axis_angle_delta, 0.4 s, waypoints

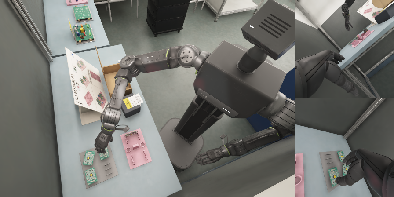R 554 -293 1012, -2 0 -100, 99 16 -2, 47, tips 12 10 105, 17 69 105, 3 69 105, -10 70 102, -24 72 91. L 241 130 904, 37 -28 -88, -75 47 -47, 81, tips 13 10 103, 18 -89 104, 3 -90 105, -11 -90 102, -24 -88 86. Base. Camera 611 -51 1839, -43 -28 -86, -64 77 7

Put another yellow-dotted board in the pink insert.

right position: 2.4 -1.2 -5.3; rotation: -0.02 -0.02 -1.00 28.8; gripper: 4.7; thumb: 0.0 -0.1 0.0; index: 0.0 0.0 0.0; middle: 0.0 0.0 0.0; ring: 0.0 0.0 0.0
left position: 0.0 0.0 0.0
base: 0.0 0.0 0.0
